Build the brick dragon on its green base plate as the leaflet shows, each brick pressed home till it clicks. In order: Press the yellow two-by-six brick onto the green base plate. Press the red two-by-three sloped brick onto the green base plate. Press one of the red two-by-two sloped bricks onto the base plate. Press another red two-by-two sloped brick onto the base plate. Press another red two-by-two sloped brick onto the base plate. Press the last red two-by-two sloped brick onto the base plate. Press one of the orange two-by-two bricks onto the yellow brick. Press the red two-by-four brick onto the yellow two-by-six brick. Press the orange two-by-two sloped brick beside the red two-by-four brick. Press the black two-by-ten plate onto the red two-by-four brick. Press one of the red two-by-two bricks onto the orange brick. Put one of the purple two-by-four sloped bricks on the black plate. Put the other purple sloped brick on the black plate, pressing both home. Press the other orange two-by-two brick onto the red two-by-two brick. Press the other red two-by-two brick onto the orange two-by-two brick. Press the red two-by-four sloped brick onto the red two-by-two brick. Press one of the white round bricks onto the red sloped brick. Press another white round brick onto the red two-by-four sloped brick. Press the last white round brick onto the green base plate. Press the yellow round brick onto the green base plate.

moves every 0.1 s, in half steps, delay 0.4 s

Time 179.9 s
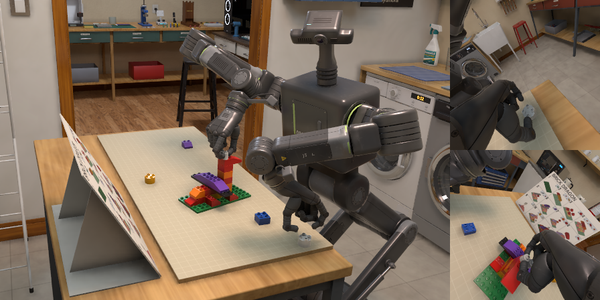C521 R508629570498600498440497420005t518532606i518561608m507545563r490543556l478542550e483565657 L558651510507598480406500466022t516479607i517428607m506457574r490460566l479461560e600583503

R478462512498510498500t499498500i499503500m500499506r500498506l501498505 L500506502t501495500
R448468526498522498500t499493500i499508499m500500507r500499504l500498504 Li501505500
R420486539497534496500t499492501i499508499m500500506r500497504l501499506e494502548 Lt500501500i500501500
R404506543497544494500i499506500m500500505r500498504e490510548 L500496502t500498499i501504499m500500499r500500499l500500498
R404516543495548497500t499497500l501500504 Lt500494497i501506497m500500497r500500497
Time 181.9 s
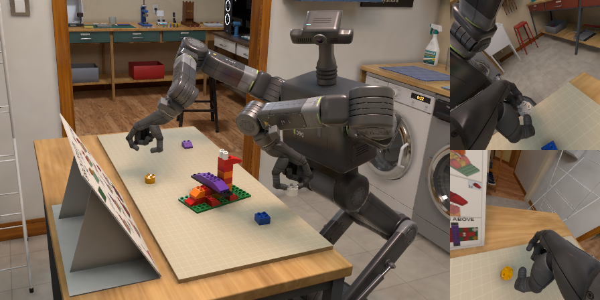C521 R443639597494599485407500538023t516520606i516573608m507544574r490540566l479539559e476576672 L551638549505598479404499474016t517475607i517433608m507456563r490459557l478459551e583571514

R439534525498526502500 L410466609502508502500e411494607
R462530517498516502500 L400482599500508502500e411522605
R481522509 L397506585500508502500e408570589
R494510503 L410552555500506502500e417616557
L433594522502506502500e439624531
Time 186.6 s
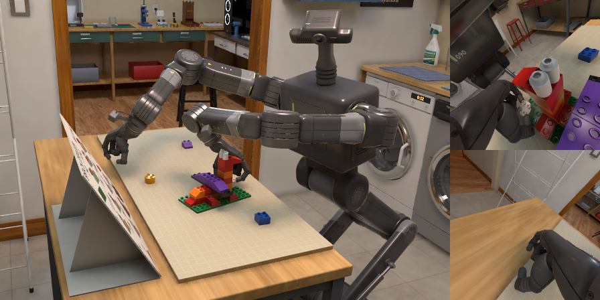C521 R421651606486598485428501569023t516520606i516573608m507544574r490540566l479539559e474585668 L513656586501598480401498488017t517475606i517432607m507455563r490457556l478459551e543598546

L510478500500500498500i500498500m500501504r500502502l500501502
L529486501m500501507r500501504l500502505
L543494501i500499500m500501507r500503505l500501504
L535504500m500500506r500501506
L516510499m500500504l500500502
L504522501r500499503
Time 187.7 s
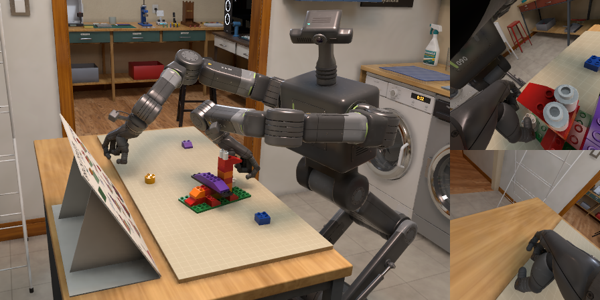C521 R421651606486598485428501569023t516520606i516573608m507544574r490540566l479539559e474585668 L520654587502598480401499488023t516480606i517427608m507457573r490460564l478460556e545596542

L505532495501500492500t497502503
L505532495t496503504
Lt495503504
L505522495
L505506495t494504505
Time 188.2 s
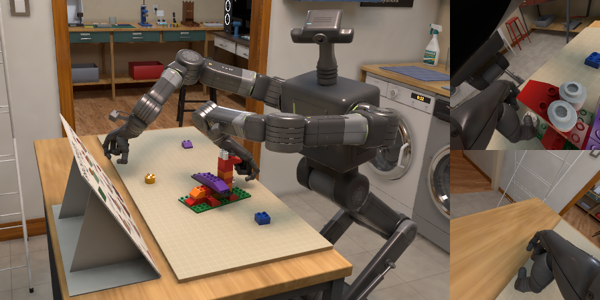C521 R421651607486598485428501569023t516520606i516573608m507544574r490540566l479539559e474585668 L519655587498598479401496488020t519477604i517427608m507457574r490460566l479460558e545599542

L504494497t494504505
L502486500
L503478508t495506502i499498500
L504464522t497505501
R510492498 L510440533t501504499i500495500e494468521
R517488493 L519410539t503503499i499495501l500500501e498438525
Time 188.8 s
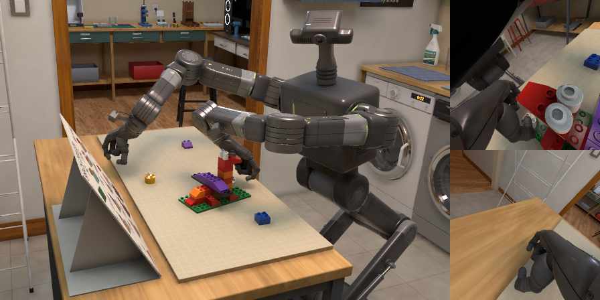C521 R421651606486598485428501569023t516520606i516573608m507544574r490540566l479539559e474585668 L520654586500598479401498488021t515478608i517427608m507457574r490460566l479461559e545599541

R537486481 L537400516t503502499e515418503
R563486468 L558410471e542412464
R590490456 L570438425t501500500e563424432
R607490449500502502500e504494479 L573466396e583434416
R607496451e510484454 L571486386e592450413
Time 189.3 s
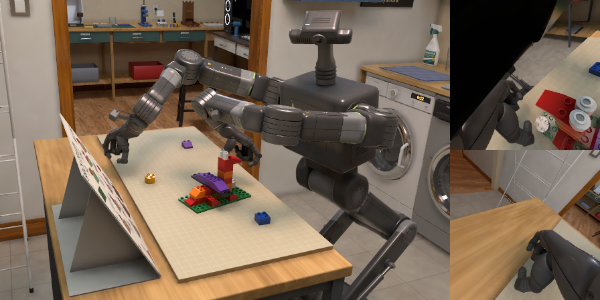C521 R422650606486598484428501569023t516520606i516573608m507544574r490540566l479539559e474584668 L521643592502598479401500488030t514485608i516422608m507457574r490460566l479461559e544592545

R592502457 L570494382e598454422
R566506470502500500500 L569494384e604450435
R542514482 L569496384e608458442
R519512493 L569494382e611464450
L569496382e612470458
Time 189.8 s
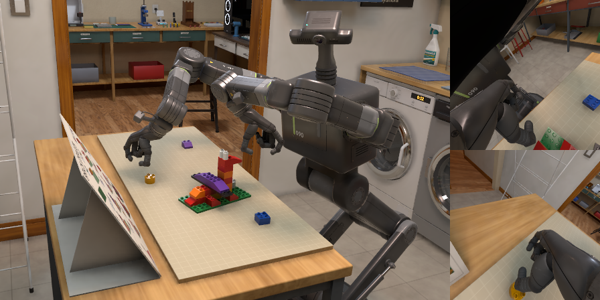C521 R442648596485598484428500569023t516520606i516573608m507544574r490540566l479539559e475581661 L536629575502598480401499488032t515486608i516421609m507457574r490460566l478461560e560574530

R502502502 L569496382e610490458
L569496382e610514454
L569498382e606528457
L567500385e605514473
L562504393e589504488
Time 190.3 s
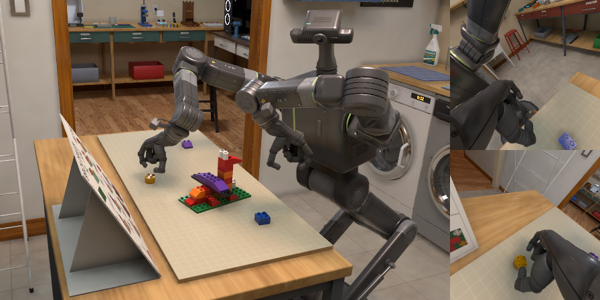C521 R452651591485598485428500569023t516520606i516573608m507544574r490540566l479539559e477580655 L554628544502598480401499488032t515486608i516421609m507457574r490460566l478461560e593563514

L553508411e570504496
L539514434e548508496
L523518459e525514493
L511514480e507510495
Le499508496
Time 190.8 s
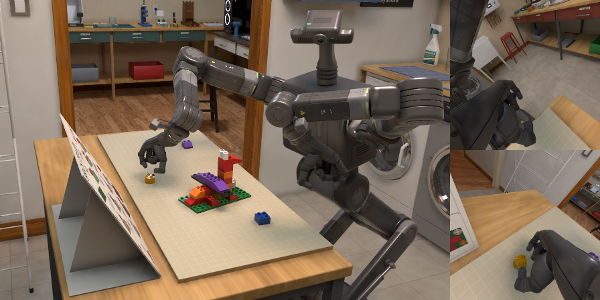C521 R452651591485598485428500569023t516520606i516573608m507544574r490540566l479539559e477580655 L570628516502598481401499488032t515486608i516421609m507457574r490460566l478461560e617567508

R500498502
hold
hold
hold
hold
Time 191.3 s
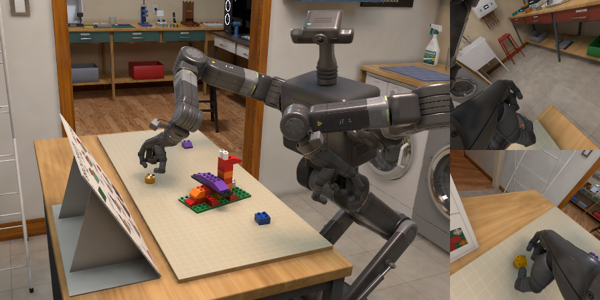C521 R452651591485598485428500569023t516520606i516573608m507544574r490540566l479539559e477580655 L575632508502598480401500488032t515486608i516421609m507457574r490460566l478461560e621569507

L499498504
R499500504
L499498504
hold
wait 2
R501514504
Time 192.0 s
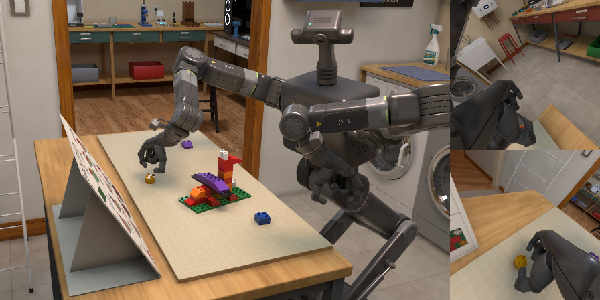C521 R452651591485598485428500569023t516520606i516573608m507544574r490540566l479539559e477580655 L574632509502598480401500488032t515486608i516421609m507457574r490460566l478461560e620569507

R501528504
R501534504
R500526500t501503500i501497500
R500516502t501505500i501495500
R500506502
Rt500503500i500495500
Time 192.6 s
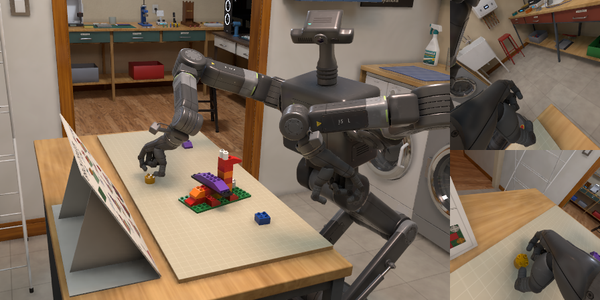C521 R452655592485598485428500569023t516520606i516573608m507544574r490540566l479539559e476582655 L574632509502598480401500488032t515486608i516421609m507457574r490460566l478461560e620569507

Rt500498500i500499500
R500496502t500500499i500497499r500500499
Rt500504498i501495497m500500497r500500497l500500497
R502494502t500507498i501493497l501500497
R502490502i501495498m500500497r500500497
R505482503t500508498i501493498m500500497r500500497l501501498
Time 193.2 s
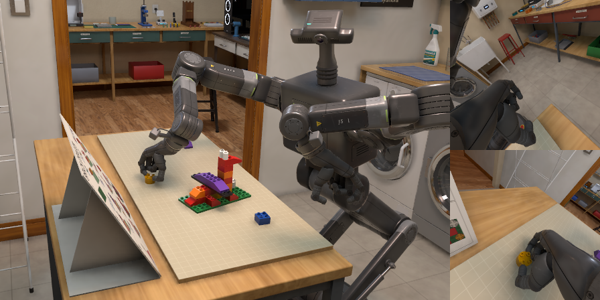C521 R452658592485598485428500569017t517523606i517568608m507544574r490540566l479539559e476584654 L574632509502598480401500488032t515486608i516421609m507457574r490460566l478461560e620569507

R511470504i501492498m500500497l500500498
R532452507498504500500m500500497r500500497l500500498
R558438508498508500500t501507497m500500497l500500498
R586434513500514500500m500500497r500501497l500501498
R606436514500516498500e533434478
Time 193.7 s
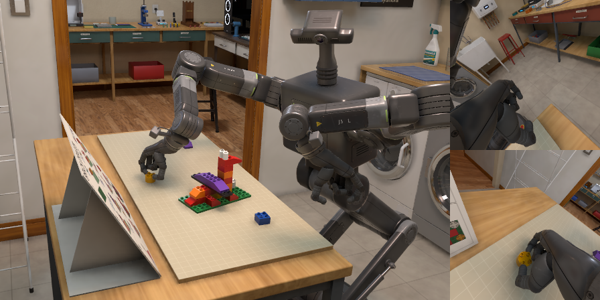C521 R452656592485598485428499569015t517525606i517567607m507544569r490540561l479540556e476582655 L574632509502598480401500488032t515486608i516421609m507457574r490460566l478461560e620569507

R616440514500520498500m500501497l500501498e551410467
R620444511502522500500r500501499e564404458
R620446503502524500500e565420452
R619448493502524500500e562440446
R617448481500524498500r499501499l500501499e557458443
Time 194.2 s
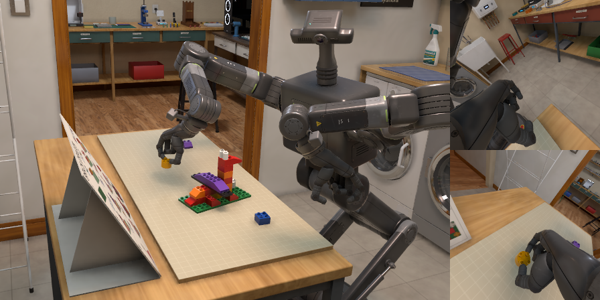C521 R468643594484598486434500575015t517526607i517567608m507544565r490541558l478541553e479574654 L574632509502598480401500488032t515486608i516421609m507457574r490460566l478461560e620569507

R614448470500526498500e558470437
R608448456500526498500
R606450445500526498500e557496423
R602462435500524498500e545526411
R595482430500524498500e542542407
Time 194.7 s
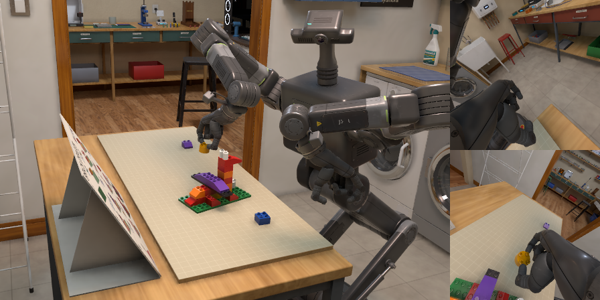C521 R496630593481598489449500586015t517526607i517567608m507545563r490542557l478542551e494555643 L574632509502598480401500488032t515486608i516421609m507457574r490460566l478461560e620569507

R572530438500522500500e529564412
R547578453498522500500e507586424
R517612473500520498500e480606443
R496618489498518498500e465618462 L499496504e500500500
R486606500498512500500e462612478
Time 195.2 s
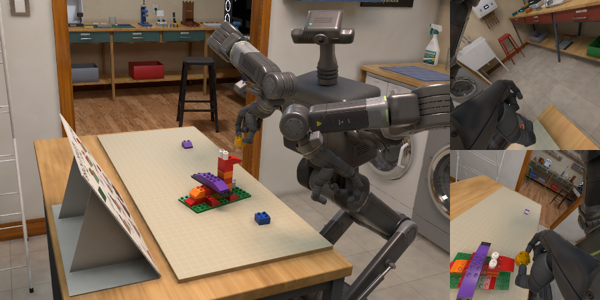C521 R524620577479598494471500596015t517526607i517567608m507545563r490542556l478542551e509560619 L574632509502598480401500488032t515486608i516421609m507457574r490460566l478461560e620569507

R485588505498510500500e470590489
R487558506e481556497
R491538506e489536498
R497516505e496518499
R498504502500500500500
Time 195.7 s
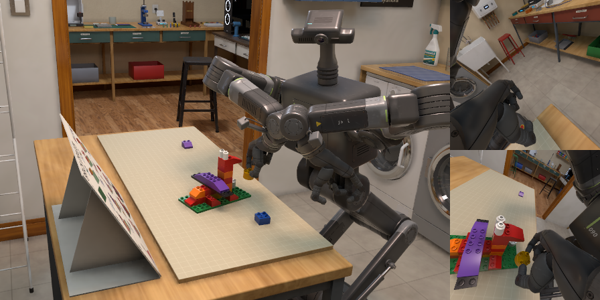C521 R526646572479598497485500599015t517526607i517567608m507545563r490542556l478542551e502586610 L574632509502598480401500488032t515486608i516421609m507457574r490460566l478461560e620569507

R500498502
hold
hold
R499502508489496494500
R500506510479494487500
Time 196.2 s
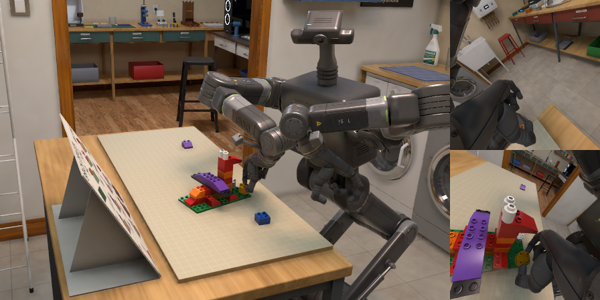C521 R524653572479598497487500599015t517526607i517567608m507545563r490542556l478542551e500590611 L574632509502598480401500488032t515486608i516421609m507457574r490460566l478461560e620569507

R498506511482496489500
R499504506493498495500
R501500504
R501500506
R499500504
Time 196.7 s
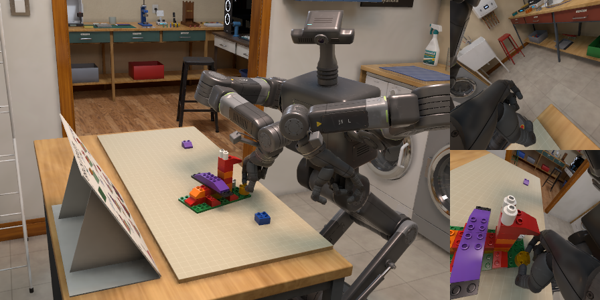C521 R524654573485598488485510598015t517526607i517567608m507545563r490542556l478542551e496590615 L574632509502598480401500488032t515486608i516421609m507457574r490460566l478461560e620569507

R496500503
R498498500
R502500500
R502502502
R501504504t499507497i502491496r500501500
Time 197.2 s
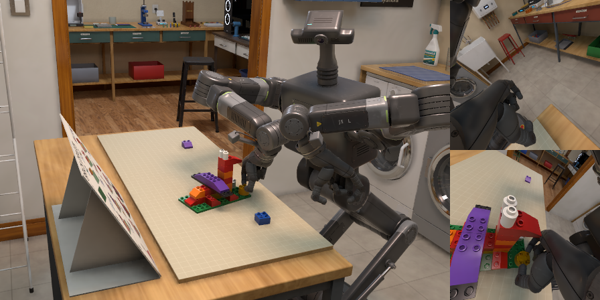C521 R524655573485598487484510598015t518526607i517567608m507545563r490542556l478542551e495590615 L575632509502598480401500488032t515486608i516421609m507457574r490460566l478461560e620569507

R501506504
R501508504
hold
R499508504
hold
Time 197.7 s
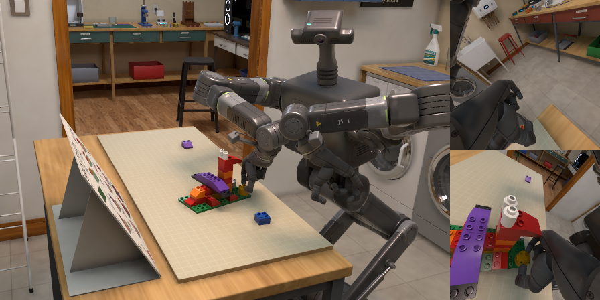C521 R524655573485598487484510598015t518526606i518567608m507545563r490543556l478542551e495591615 L574632509502598480401500488032t515486608i516421609m507457574r490460566l478461560e620569507

hold
hold
R498502502t499503499i500496499
R498500502t500501500i500499500
R499498504t500499500i500501500
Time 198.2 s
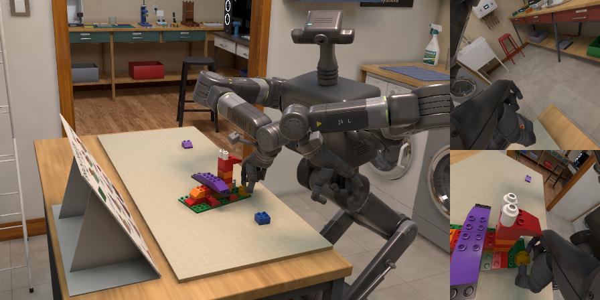C521 R524655573485598487484510598015t518526606i518567607m507545563r490543556l478542551e495591615 L574632509502598480401500488032t515486608i516421609m507457574r490460566l478461560e620569507

R501496504t500498500i500502500
R500490502505500503500t500497500i500502500
R502482502509500506500t500496500i500503500
R501476504514500510500i500504500m500499503r500499502l500499501
R499476508514500508500m500499506r500500504l501497503
R494488525i499502500m500500506r500499504l501497504
R489500541502500502500m500500506l501499506
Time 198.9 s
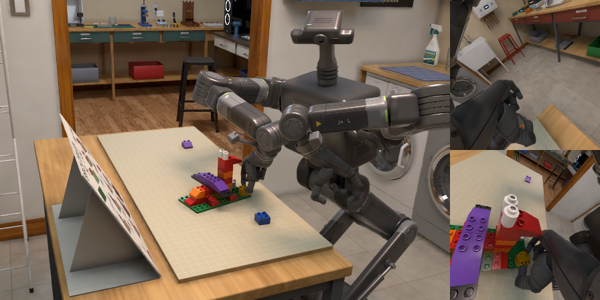C521 R524654574484598489484508598019t517523606i517569608m507545563r490543556l478542551e497590614 L574632509502598480401500488032t515486608i516421609m507457574r490460566l478461560e620569507

R490508536m500500505r500497504l500500505
R495512517m500500504r500498504
R501522504r500499504e495530497
R502530500l501500501e495546495
R500530502t499500500r500500502e497542494
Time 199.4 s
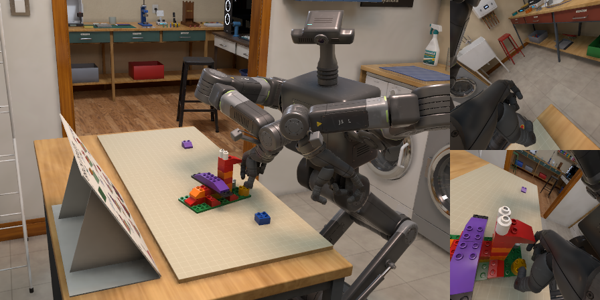C521 R522652579479598496484500599023t517521606i516573608m507544571r490542561l479539556e495588616 L574632509502598480401500488032t515486608i516421609m507457574r490460566l478461560e620569507

R498534502
R496534503t497498502
R496532503
Rt496497503
Rt495497504
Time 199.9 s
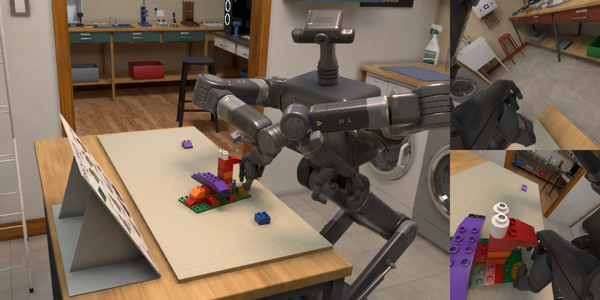C521 R522655579479598495484502599021t519522605i516573608m507544574r490540565l479539559e494593616 L575631509502598480401500488032t515486608i516421609m507457574r490460566l478461560e620569507

Rt494497504
R494522503t493496504
R496506503t493496505
R496494501t492496505
R498486500e512484490
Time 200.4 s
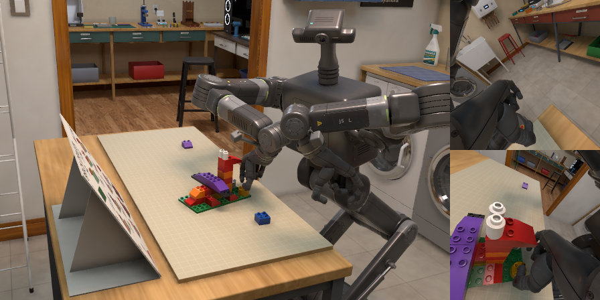C521 R523655579479597492484504599021t520522604i516573608m507544574r490540566l479539559e494594616 L575632509502598479401500488032t515486608i516421609m507457574r490460566l478461560e620569507

R507476503506500501500t495494502i500501500e515472491
R519460505e519462491
R542444519t499494499i500505500e521456492
R566432541t503497499i499505501e518452499
R582426561t504499499e520448500
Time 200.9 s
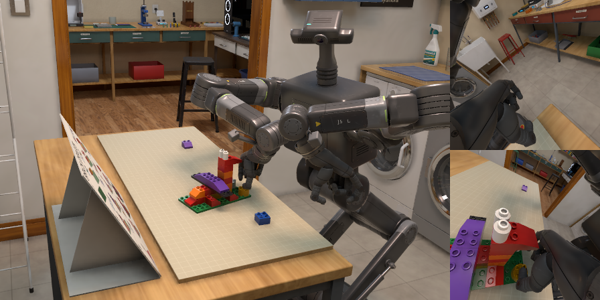C521 R522653579479598496484501599025t512519609i516573608m507544574r490540566l479539559e494591616 L574632509502598480401500488032t515486608i516421609m507457574r490460566l478461560e620569507

R590430571e531426505 Le496500501
R586442570e536422506
R576454564e544422506
R557472549e538440506
R536492532e523468502
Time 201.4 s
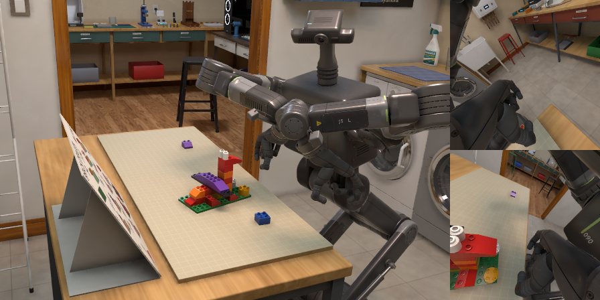C521 R536638588479598496484500599032t514514608i516579609m507544574r490540566l479539559e498581615 L574631509502598480401500488032t515486608i516421609m507457574r490460566l478461560e620569507

R517504517
hold
R503502504
hold
hold
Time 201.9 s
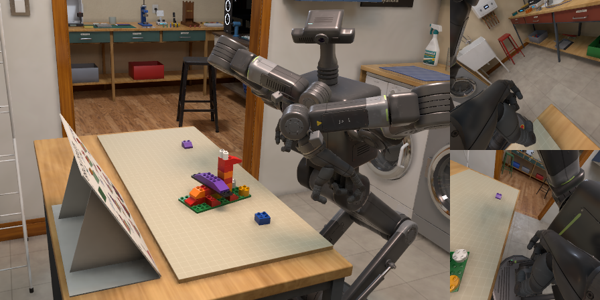C521 R550631600479598496484500599032t515514608i516579609m507544574r490540566l479539559e507565617 L574632509502598480401500488032t515486608i516421609m507457574r490460566l478461560e620569507

hold
hold
hold
hold
hold
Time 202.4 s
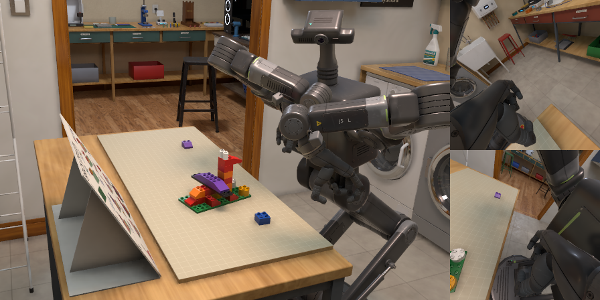C521 R551632600479598497484500599032t515514608i516579609m507544574r490540566l479539559e507565616 L574632509502598480401500488032t515486608i516421609m507457574r490460566l478461560e620568507

hold
hold
hold
hold
hold
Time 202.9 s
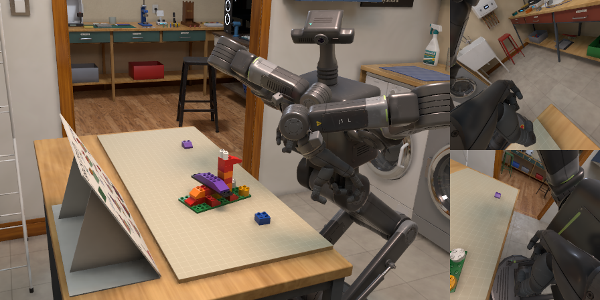C521 R551632600479598497484500599032t515514608i516579609m507544574r490540566l479539559e507565616 L574632509502598480401500488032t515486608i516421609m507457574r490460566l478461560e620569507

hold
hold
hold
hold
hold
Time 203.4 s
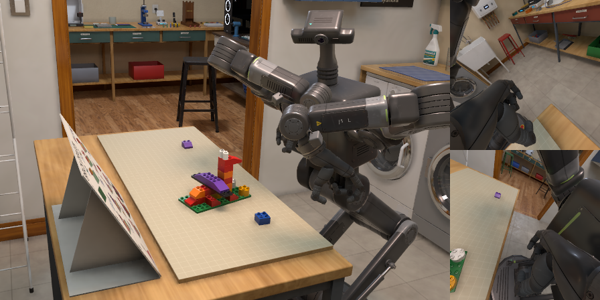C521 R551632600479598497484500599032t515514608i516579609m507544574r490540566l479539559e507565616 L574632509502598480401500488032t515486608i516421609m507457574r490460566l478461560e620569507

done
